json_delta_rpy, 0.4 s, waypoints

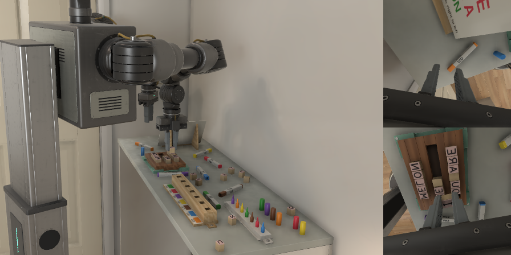R 442 80 80, 0 -1 -100, 97 -23 0, 19. L 521 361 121, 0 0 -100, -83 -56 0, 29. Base. Camera -524 -1244 597, 60 75 -26, 78 -62 3

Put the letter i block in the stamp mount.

{"right": {"position": {"x": -2.3, "y": 47.9, "z": -14.2}, "rotation": {"roll": 0.2, "pitch": -0.1, "yaw": -5.0}, "grip": 0.07}, "left": {"position": {"x": -0.1, "y": 0.0, "z": -0.5}}, "base": {"forward": 0.1, "left": 0.0, "turn_left": 0.0}}
